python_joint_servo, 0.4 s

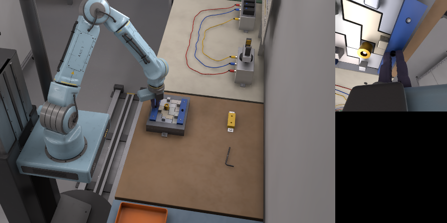R joints -77 39 -50 124 38 46 37, 378 258 914, 0 0 -100, -85 -53 0, 9. Torso joints 530. Base. Camera 611 -1035 2163, -10 71 -70, 99 16 2
arm.servo_j([-1.346, 0.688, -0.881, 2.171, 0.663, 0.804, 0.653])
arm.gripper.move(0.009)
torso.move(0.530)
base.move(0.000, 0.000, 0.000)

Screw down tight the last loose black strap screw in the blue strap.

arm.servo_j([-1.387, 0.739, -0.961, 2.162, 0.717, 0.871, 0.863])
arm.gripper.move(0.024)
